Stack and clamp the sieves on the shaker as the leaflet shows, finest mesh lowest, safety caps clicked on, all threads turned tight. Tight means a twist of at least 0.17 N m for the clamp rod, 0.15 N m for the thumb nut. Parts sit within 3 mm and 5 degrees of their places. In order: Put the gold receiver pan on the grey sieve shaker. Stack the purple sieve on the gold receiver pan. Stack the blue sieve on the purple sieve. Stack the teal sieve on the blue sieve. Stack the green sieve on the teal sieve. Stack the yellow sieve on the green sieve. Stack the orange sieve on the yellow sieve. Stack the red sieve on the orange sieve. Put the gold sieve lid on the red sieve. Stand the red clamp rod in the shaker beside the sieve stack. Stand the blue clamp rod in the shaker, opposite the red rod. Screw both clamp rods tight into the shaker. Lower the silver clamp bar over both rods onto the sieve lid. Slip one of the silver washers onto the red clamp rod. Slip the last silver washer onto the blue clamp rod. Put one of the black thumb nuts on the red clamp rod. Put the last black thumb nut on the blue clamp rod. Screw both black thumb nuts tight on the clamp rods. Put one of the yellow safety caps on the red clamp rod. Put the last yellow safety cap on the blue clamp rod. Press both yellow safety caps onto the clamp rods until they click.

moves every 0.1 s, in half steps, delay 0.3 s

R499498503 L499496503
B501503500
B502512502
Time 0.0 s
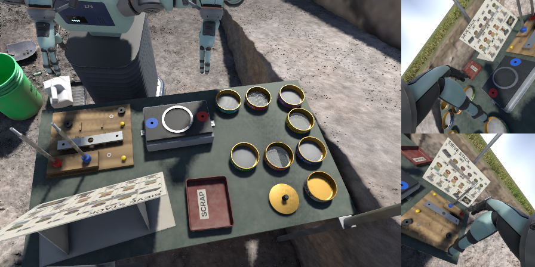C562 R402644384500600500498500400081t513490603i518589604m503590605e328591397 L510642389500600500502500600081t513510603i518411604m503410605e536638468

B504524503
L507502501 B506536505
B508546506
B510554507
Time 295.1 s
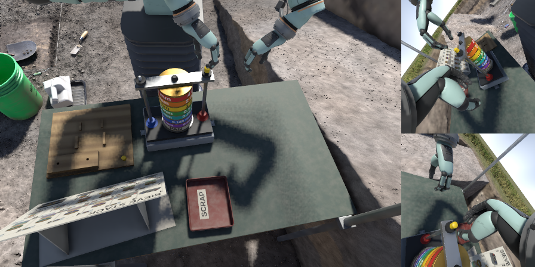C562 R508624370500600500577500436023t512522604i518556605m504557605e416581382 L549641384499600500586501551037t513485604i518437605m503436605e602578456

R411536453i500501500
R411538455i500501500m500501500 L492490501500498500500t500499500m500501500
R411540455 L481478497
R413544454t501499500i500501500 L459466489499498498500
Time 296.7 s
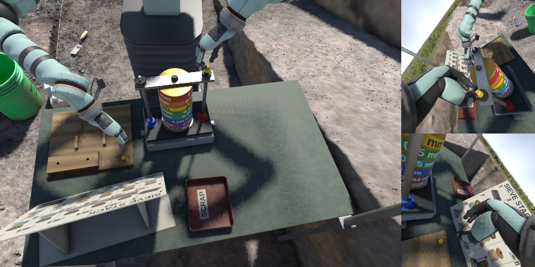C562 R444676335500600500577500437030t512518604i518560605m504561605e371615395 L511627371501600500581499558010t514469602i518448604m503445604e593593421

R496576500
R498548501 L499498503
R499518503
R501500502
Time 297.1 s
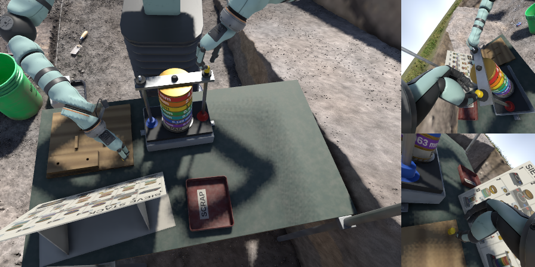C562 R441698333500600501577500437032t512517605i518561605m504561605e375627397 L511627372501600500581499558017t513475604i518445605m503445605e593593421

hold
hold
hold
hold
R501496502
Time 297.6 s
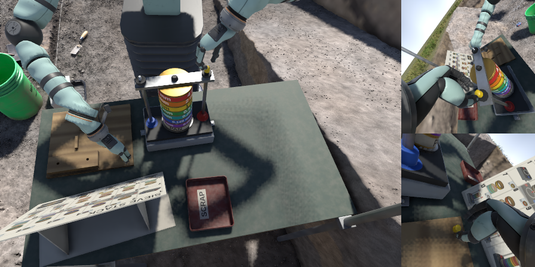C562 R441703333500600500577500437032t512517605i518562605m504561605e377631398 L511627372501600500581499558020t512477604i518445606m503445605e593593421

hold
R501496502
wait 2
R499510503t500502500i500498500m500498500
R496524502t501505499m500499500
R496530502t500503500m500499500
R499528503t500503500i500498500
R499514503t501508499i500494499m500497500
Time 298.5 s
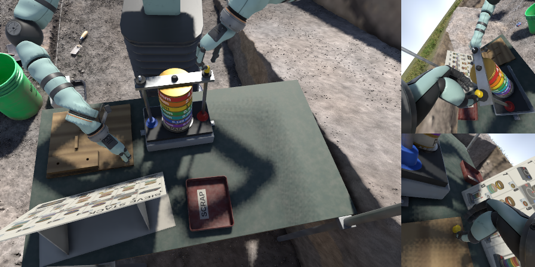C562 R441704333500600500577500437032t512517605i518561605m504561605e378632398 L511627372501600500581499558020t512477604i518445606m503445605e593593421

Rt500501500i500499500m500500501
Rt500506499i500496499m500498500
Rt499500501i500499501m500498500
Rt500502501i500493501m500492500
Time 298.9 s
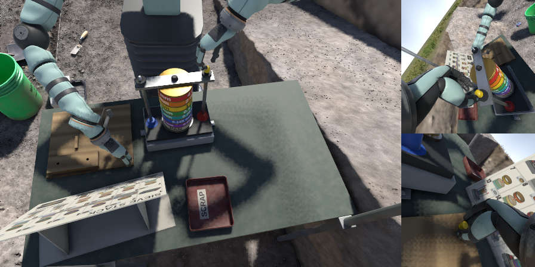C562 R441710333500600500577500437024t513522604i518558605m504559605e380635398 L511627372501600500581499558020t512477604i518445606m503445605e593593421

Rt500502500i500497500m500495500
Rt500505500i500494500m500495500
Rt500502500i500498500m500499500
Rt500505498i499494498m500498499
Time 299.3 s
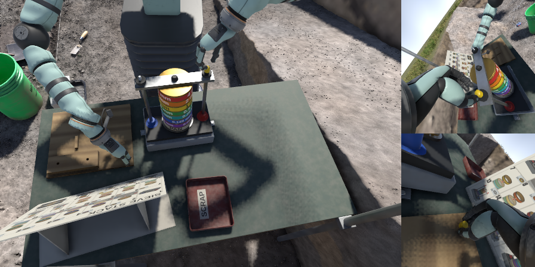C562 R440710333500600500577500437016t513525605i518553606m504554606e380635398 L512627372501600500581499558020t512477604i518445606m503445605e593593421

Rt501510497i499492497m500498499
Rt501511496i499492497m500497499
Rt502511496i500491497m500497499
Rt502511497
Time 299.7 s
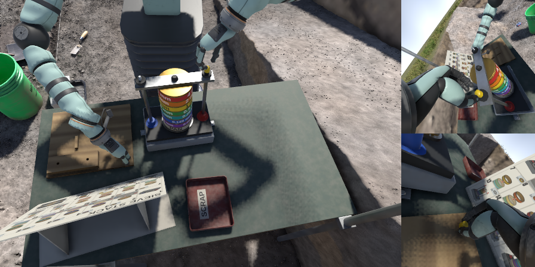C562 R440710333500600500577500437011t512527604i518550605m504551605e380635398 L512627372501600500581499558020t512477604i518445606m503445605e593593421

hold
hold
R501480502
R501460502
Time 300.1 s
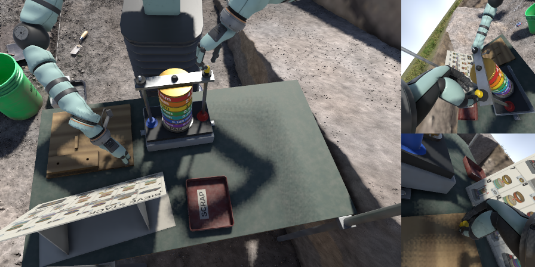C562 R440710333500600500577500437009t512529604i518550605m504550605e380635398 L511627372501600500581499558020t512477604i518445606m503445605e593593421

R499434503
R499412503
R499400503t503511496i499490497e469442487
R499398503t503513495i499489496m500497498
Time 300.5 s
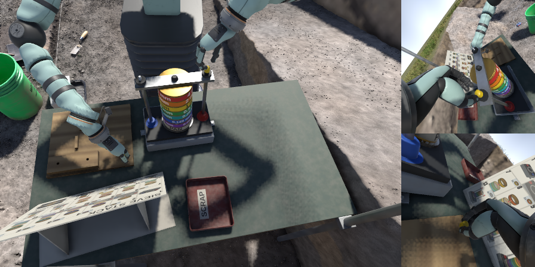C562 R441704333500600500577500437009t512529604i519550605m504550605e379633398 L512627372501600500581499558020t512477604i518445606m503445605e593593421

R501398502t504515495i498488496
R502396504
R503398507t503514495m500496499
R505398511
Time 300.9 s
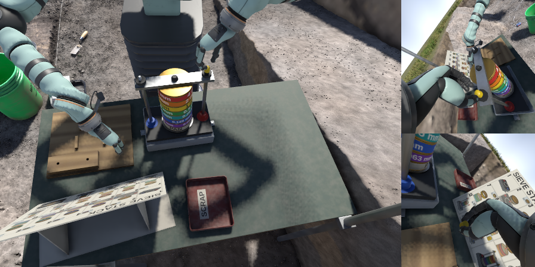C562 R440686333500600500577500436009t512529604i519550606m504550604e372621396 L511627372501600500581499558020t512477604i518445606m503445605e593593421

R511400515
R516402523
R524406531
R530412540
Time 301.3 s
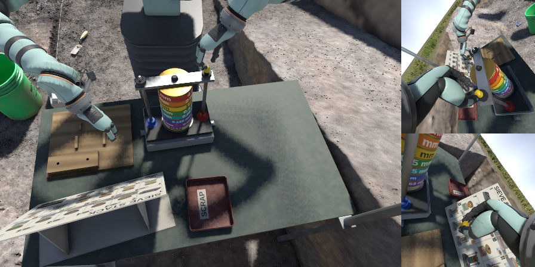C562 R441661334500600500577500436008t513529604i517550606m503550604e367609395 L511627372501600500581499558020t512477604i518445606m503445605e593593421

R536420550
R544428557
R549438564
R553448569
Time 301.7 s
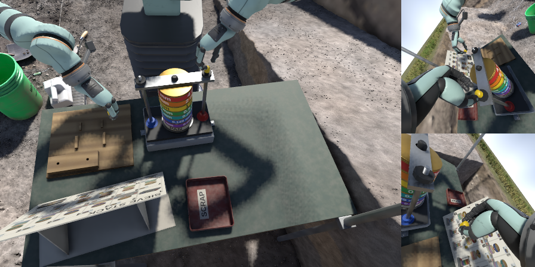C562 R447641341500600500577500436008t513529604i517550606m503550604e366598395 L511627372501600500581499558020t512477604i518445606m503445605e593593421

R553458569t501514495i500488495
R548468562
R532490545
R517508525
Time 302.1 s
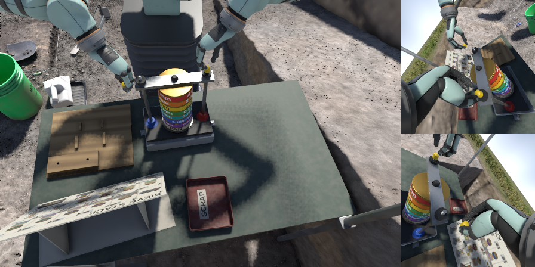C562 R458629355500600500577500436008t513529604i517550606m503550604e369589394 L511627372501600500581499558020t512477604i518445606m503445605e593593421

R505508511
R500502504
hold
hold
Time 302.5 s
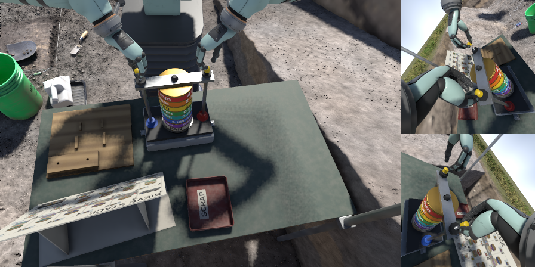C562 R464628363500600500577500437008t512529604i518549605m503550605e373586391 L512627372501600500581499558020t512477604i518445606m503445605e593593421

hold
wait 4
R499506503
R499512503
hold
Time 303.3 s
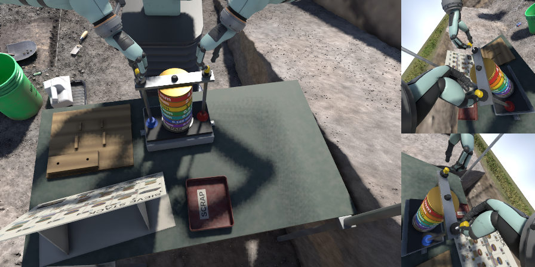C562 R464628363500600500577500437008t512529604i518549605m503550605e373586391 L512627372501600500581499558020t512477604i518445606m503445605e593593421

R499500503
R499504503
R499508503
R499510503
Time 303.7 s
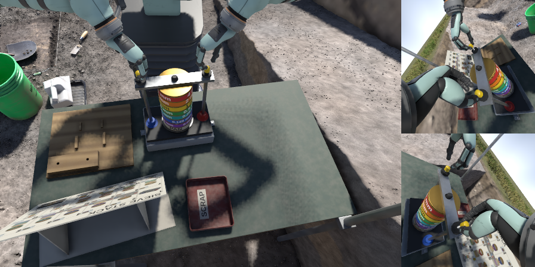C562 R464630363500600500577500437008t512529604i518549605m503550605e373587391 L512627372501600500581499558020t512477604i518445606m503445605e593593421

R499510503
R499506503
hold
hold
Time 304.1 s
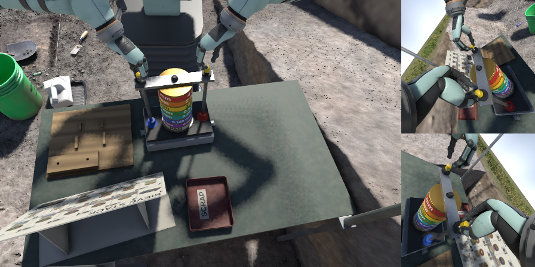C562 R464632363500600500577500437008t512529604i518549605m503550605e373588391 L512627372501600500581499558020t512477604i518445606m503445605e593593421

Rt502507498i500495498m500498499 L499508503
Rt501500500i500499500m500499500 L499516503t500498500i500503500m500502500
Rt500499500i500501500m500501500 L499512503t500495500i500506500m500504500
Rt500499500i500502500m500502500 L499502503m500504500
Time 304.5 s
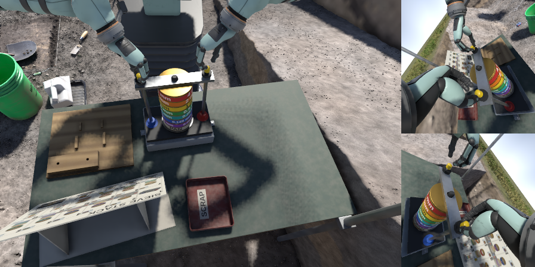C562 R465633364500600500577500437008t512529604i518549605m503550605e373589391 L512627372501600500581499558020t512477604i518445606m503445605e593593421

Rt500499500i500502500m500503500 Lt500496500i500506499m500504500
Rt500498500i500503500m500503500 Lt500496500i500506499m500504500
Rt500498500 Li500505500m500504500
Ri500502500 Lt500496500i500504500m500504500
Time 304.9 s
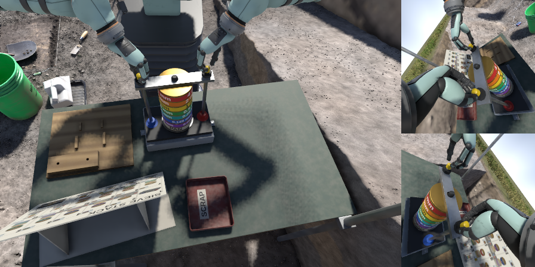C562 R465633363500600500577500437012t512527604i518551605m503551605e373589391 L512629372501600500581499558012t512473604i518449606m503448605e593594421

Rt501499500i500502500 Lt500496500i500504500m500505500
Rt501499500m500501500 Lt500496500i500502500m500505500
Rt501499500 Lt500496500i500499500m500504500
R499496503 Lt500498499i500503499m500500499
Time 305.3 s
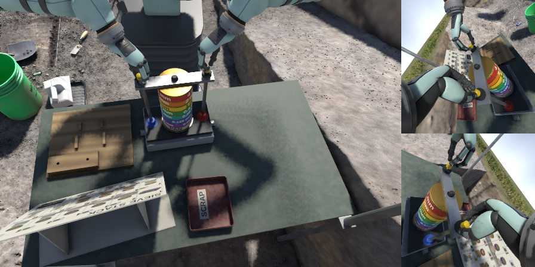C562 R464633363500600500577500437016t512525604i518554605m503554605e373589391 L512629372501600500581499558003t513469604i518455605m503452605e593594421

R498490501t500499500 Lt501495498i499506498m500500499
R498484501 L499498503t501494498i499507498m500501499
R498480501 Lm500502500
R498482501t500502500i499497500m501498500 Lt500498500i500504499m500501501
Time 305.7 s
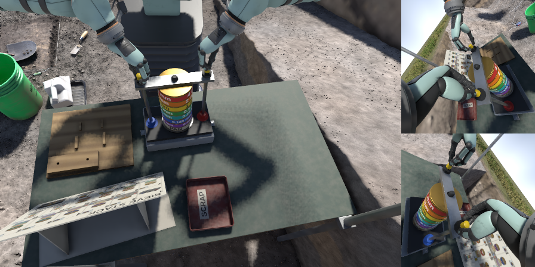C562 R464633364500600500577500437018t513524604i518555605m503555605e373589391 L512629372501600500581499558000t513465604i518456606m503457605e593594421

R499488503t500504500i499495500m501496500 L501504502
Rt500504500i500495500m500496501 L501510502
Rt500504500i500495500m500496500 L499514503t501494498i499506498m500501499
Rt500504500i500496500m500496500 L502520504500500500500
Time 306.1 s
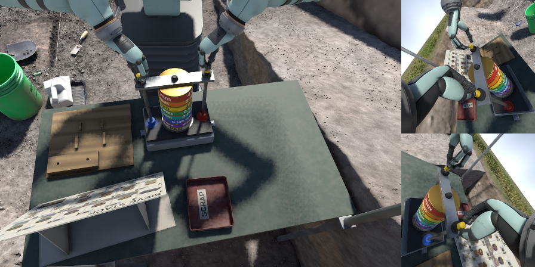C562 R464630363500600500577500437018t513524604i518554605m503554605e373587391 L511629372501600500581499558000t512465604i518457606m503457605e593594421

Rt500504500m500496500 L502524504
Rt500502499i500497499m500499500 L503528503
Rt501506498i500494498m500498499 L503528503
Ri500494498m500498499
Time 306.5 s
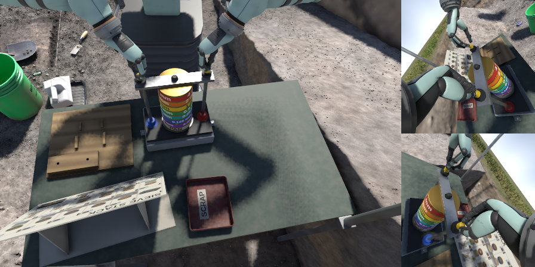C562 R464630363500600500577500437009t513528604i518549606m504550605e373587391 L511630372500600500581500558000t512465604i518458605m503458604e593595422

R502504499t500504499
R500510500
R500516500
R498520501
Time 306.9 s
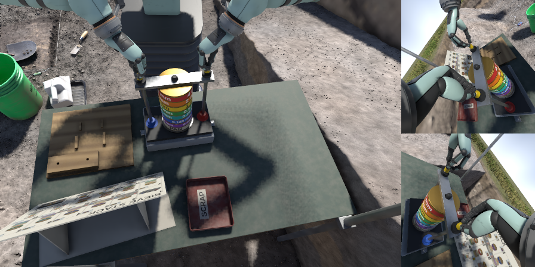C562 R464630364500600500577500437000t513534603i518547605m504547605e373587391 L511630372500600499581501558000t512465604i518458605m503458604e593595421

R498526501
R498530501
hold
hold
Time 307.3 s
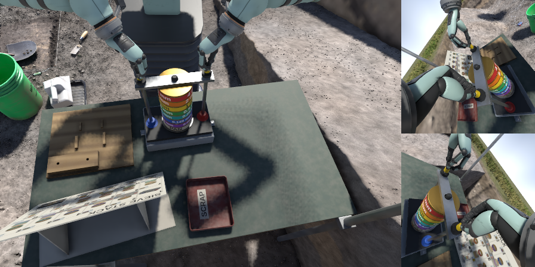C562 R464630363501600499577498437000t513536603i518546605m503546604e373588391 L511630372500600498581501558000t512465604i518458605m503458604e593596421

R496520500 L503520501
R496512500 L503512501
R496504502 L503504503
R496498502 L502496504i500505498
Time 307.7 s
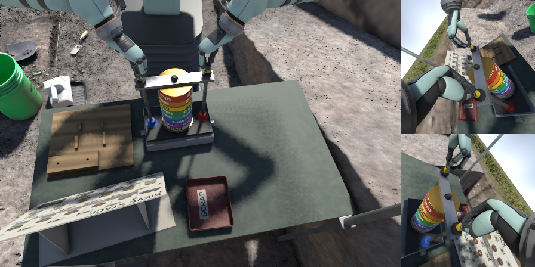C562 R465630363501600499577498437000t513535602i518545605m503546604e373588391 L511630372500600498581501558000t512465604i518458605m503458604e593596421

R497496503t500498501i499500500m500503501 L502496504t501499499i500501499m500497500
Rt500492502i500506501m500507501 Lt501507500i500492501m500491501
Rt500488502i500511501m500509501 Lt501512500i501486500m500491500
Rm500507500 Li501486500m500489501
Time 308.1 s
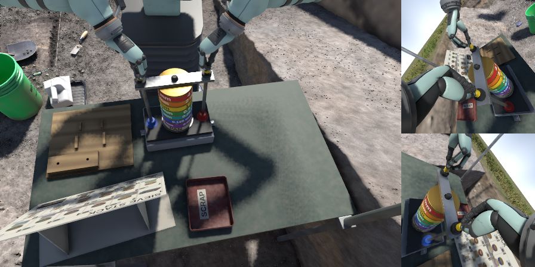C562 R464630363501600500577500437000t513535603i518545605m503546604e373587391 L511630372500600500581500558000t512465604i518458605m503458604e593595421

Ri500506500m500504500 Lt500507500i500489498
hold
Li499498500
hold
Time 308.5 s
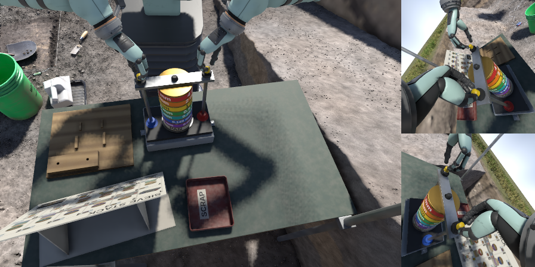C562 R464630363500600500577500437018t513524605i518555606m503555605e373587391 L512630372500600500581500558016t513475604i518447606m503446605e593595422

R499504503 L499504503
R499512503 L498510501i500501500
R498514501 L498514501
R498512501 L498512501
R499508503 L499506503
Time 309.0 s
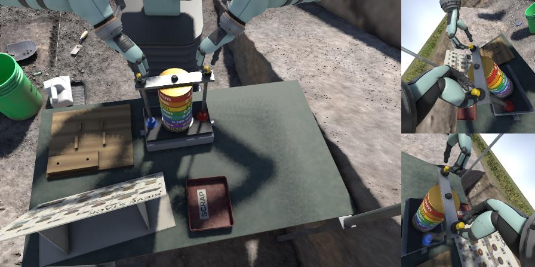C562 R464630363500600500577500437021t513523605i518556605m503556605e373587391 L512630372500600500581500558021t513477604i517443605m503444605e593595422

L499502503
hold
Rt500504500i500497500m500497500 Lt500498500i500502500m500503500
Rt500506500i500495500m500495500 Lt500496500i500504500m500505500
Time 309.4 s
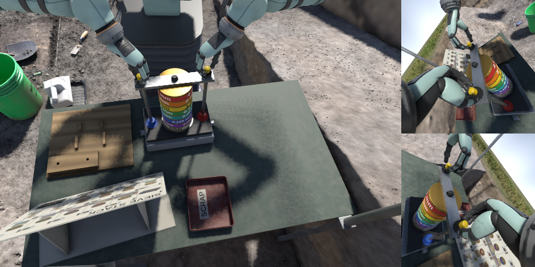C562 R464633363500600500577500437021t513523605i518556605m503556605e373589391 L512633372500600500581500558021t513477604i518444605m503444605e593596422

Ri500495500m500495500 Li500504500m500506500
Rt500503499i500498500m500499500 Lt500497500i500505500
Rt500506498i500496498m500500499 Lt500497501i500499500
Lt500498499i500502499m500501499
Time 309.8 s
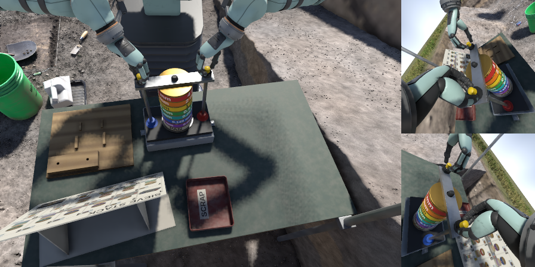C562 R464633363500600500577500437015t513526605i518554606m503553605e373589391 L512633372500600500581500558017t513476604i518446605m503446606e593596422

Rt500504499m500499500 Lt501495498i500505498m500502499
Rt500504499i499497499 Lt500498499i500503499m500501499
L499496503t500498499i500503499
R501494502 L499494503t500497499i500504499
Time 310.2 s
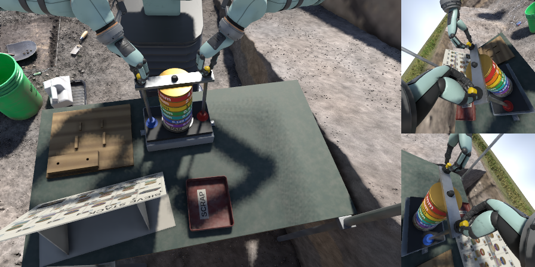C562 R464633363500600500577500437011t513529604i518552605m503552604e373589391 L511633372500600500581500558011t513472604i518447605m503450605e593596422

R498492501t500505499 L499492503t500496499m500501499
R498492501i500496500 L499492503t501495499i499505499m501502499
R499492503t501507498i500495499 L499492503t501494498
R499492503t501508497m500499499 L499492503t501493498i499506498m500503499
Rt501509497i500494498 Li500507498
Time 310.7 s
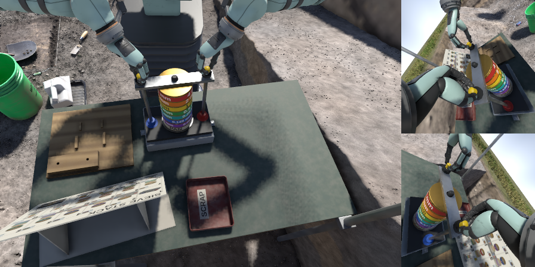C562 R464633363500600500577500437011t513528605i518553605m503551605e373589391 L511633372500600500581500558011t513472604i518448605m503450605e593596422

Rt501510497i500493498m500498499
Lt501492498i500508498
Rt500511497i499492498
Rt500506498i499496499m500499500 Lt500495499i500504499m500501500
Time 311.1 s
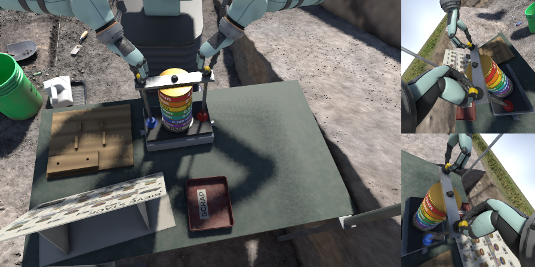C562 R464633363500600500577500437010t513529604i518552605m503550604e373589391 L511632372500600500581500558010t513472604i518448605m503451604e593596422

Rt500501500i500500499m500501500 Lt500499500i500500499m500501500
Rt500499500i500501500 Lt500501500i500499500m500499500
Rt500498500i500502500m500502500 Lt500502500i500498500m500498500
Ri500502500m500503500 Lt500502500i500498500m500497500
Rt500498500i500503500m500503500 Lt500503500i500497500m500497500
Rt500496500i500503500m500503500 Lm500497500
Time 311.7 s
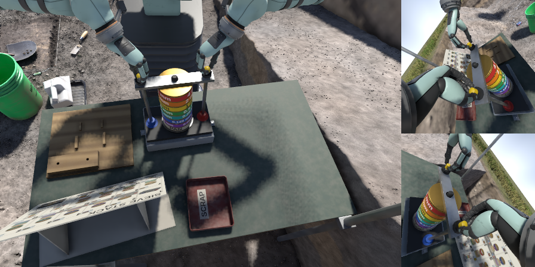C562 R464632363500600500577500437012t513527605i518553605m503551604e373588391 L512632372500600500581500558011t513472604i518447605m503450605e593596422

Rm500503501 Lt500502500m500496500
Lt500502500
Lt500502500i499500500
R497488503t500498500i500501500m500502500 L500488504t500503500i499498499m501497500
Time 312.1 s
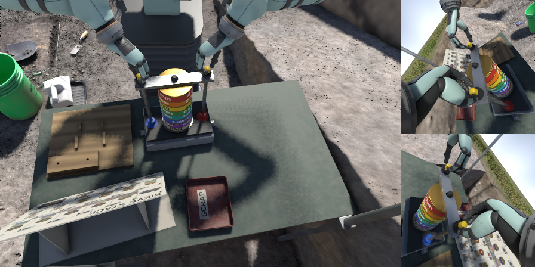C562 R464632363500600500577500437019t513524605i518556606m503554604e373588391 L512632372500600500581500558018t513476604i518444606m503446605e593596422

R493470503t500498500m500502500 L505470507
R476458506t500496500i500503500m500504500 L519458514t500505500i500496500m500496500
R450456510t500496500i499503500m500504500 L541456526
R426462516t500496500i499503500 L562462539t500505500i500495500m500495500
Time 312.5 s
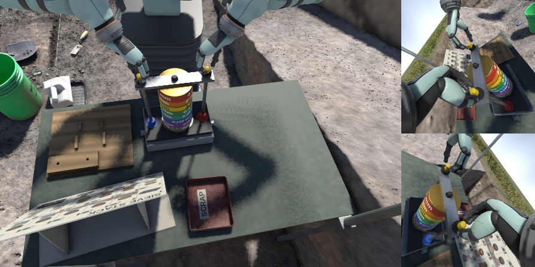C562 R464632363500600500577500437022t513522605i518557606m503556605e373588391 L512631372500600500581500558022t512478604i518443605m503443605e593595422

R409474517t500496500i500504500m500504500 L577472548t500504500i500496500
R401480518 L585480551t500504500i500496500m500496500
R399482517t500495500i500505500m500505500 L587482552t500504500i500496500m500496500
R407484516t500497500i500503500m500503500 L580482546t500505500i500496500m500496500
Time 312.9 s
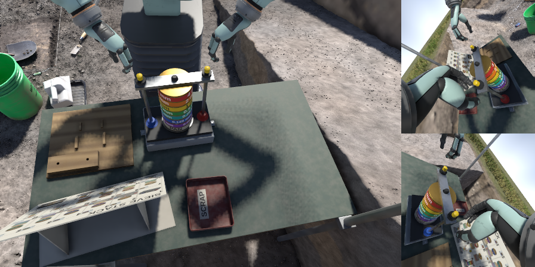C562 R452623365501600500577499437031t513518605i517561606m503561605e364583398 L522622378500600500581500558032t512483604i518438605m503438605e598588432

R422486511t500495500i500504500m500504500 L567486539i500497500m500497500
R445490508 L548490525
R473494503 L524494511
hold
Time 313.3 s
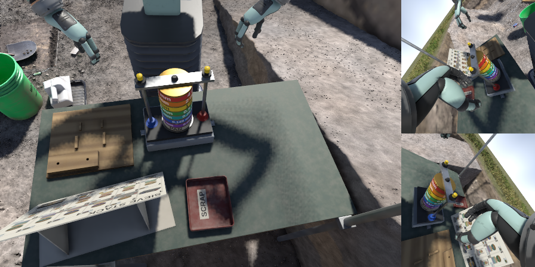C562 R431619368501600499577499437040t513514605i518565606m503566605e349580416 L540619388500600499581500558042t512488604i518433605m503433605e600572459

R502498499
hold
hold
hold
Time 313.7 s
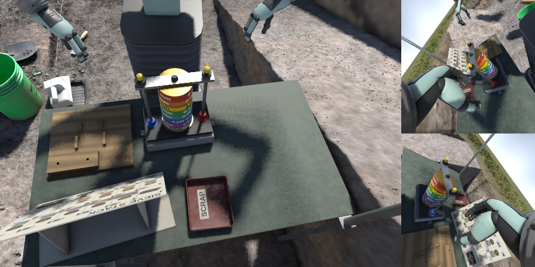C562 R426619368500600500577500437045t512511605i518568606m503568605e346579422 L545618390500600500581500558045t512489604i518432605m503432605e597566467

R498496505 L498496505
hold
hold
R501498502
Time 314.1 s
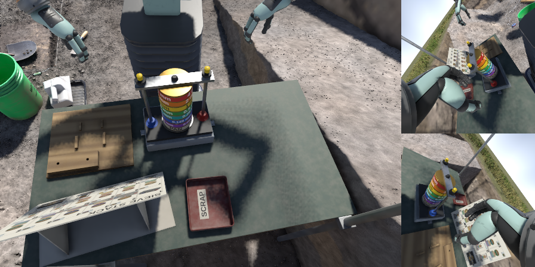C562 R426619369500600500577500437045t512511605i518568606m503568605e346579422 L545618391500600500581500558045t512489604i518432605m503432605e597566467

hold
hold
hold
hold
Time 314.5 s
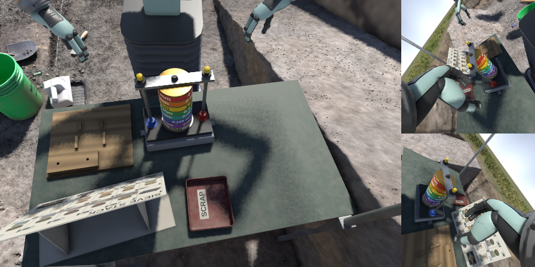C562 R426619369500600500577500437045t512511605i518568606m503568605e346579422 L545618391500600500581500558045t512489604i518432605m503432605e597566467

hold
hold
hold
hold
